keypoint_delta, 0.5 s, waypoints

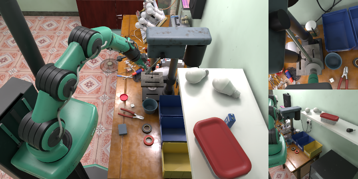R 82 877 846, 46 86 22, -1 25 -97, 40. Camera 1939, 0 77 63, 100 0 0

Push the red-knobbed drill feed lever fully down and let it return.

R489461494465511510464514511
